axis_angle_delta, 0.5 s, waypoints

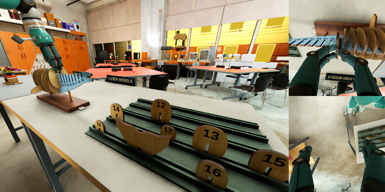R 292 -329 1333, 0 0 -100, 0 100 0, 126, tips 0 -75 146, 12 74 147, -12 74 147. L 291 696 1021, 18 -3 -98, -17 98 -6, 0, tips 0 9 145, 12 -9 147, -12 -8 147. Base. Head 41 20. Camera 178 61 1064, 71 62 -34, 66 -75 0

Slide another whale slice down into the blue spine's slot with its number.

right position: -0.1 0.0 0.0
left position: 0.3 -0.9 2.3; rotation: -0.79 0.61 0.01 0.4; gripper: 2.0; thumb: 0.0 1.1 0.0; index: 0.0 -1.1 0.0; middle: 0.0 -1.2 0.0
base: 0.0 0.0 0.0
head: -0.1 0.0
